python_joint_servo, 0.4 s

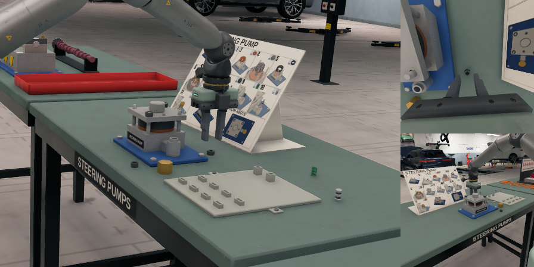R joints 14 50 16 73 -14 59 -87, 675 -46 43, 0 0 -100, 100 2 0, 31. Torso joints 516. Base. Camera -182 -1392 460, 50 83 -25, 86 -50 7
arm.servo_j([0.238, 0.865, 0.284, 1.271, -0.244, 1.037, -1.520])
arm.gripper.move(0.031)
torso.move(0.516)
base.move(0.000, 0.000, 0.000)

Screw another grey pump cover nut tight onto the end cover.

arm.servo_j([0.231, 0.893, 0.273, 1.281, -0.253, 1.004, -1.504])
